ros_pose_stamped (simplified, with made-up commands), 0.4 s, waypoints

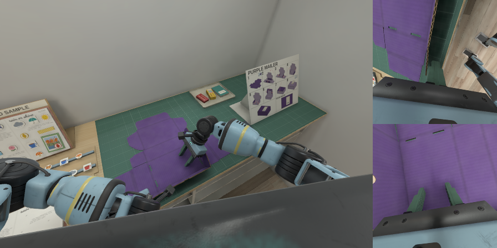R 441 -56 18, -17 48 -86, 94 33 0, 50. L 263 99 31, 33 10 -94, -89 -30 -35, 0. Base. Camera 104 -13 630, 67 -10 -74, -16 -99 0
right_pose: {position: {x: 0.4408, y: -0.0562, z: 0.0181}, orientation: {x: -0.557, y: -0.787, z: -0.156, w: 0.215}}
right_gripper: {position: 0.0503}
left_pose: {position: {x: 0.2626, y: 0.0988, z: 0.0310}, orientation: {x: -0.800, y: 0.573, z: -0.106, w: 0.140}}
left_gripper: {position: 0.0000}
base: {forward: 0.0000, left: 0.0000, turn_left: 0.000}

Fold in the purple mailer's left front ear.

right_pose: {position: {x: 0.4410, y: -0.0559, z: 0.0084}, orientation: {x: -0.559, y: -0.787, z: -0.155, w: 0.210}}
right_gripper: {position: 0.0500}
left_pose: {position: {x: 0.3226, y: 0.1129, z: 0.0290}, orientation: {x: -0.807, y: 0.578, z: -0.073, w: 0.095}}
left_gripper: {position: 0.0001}
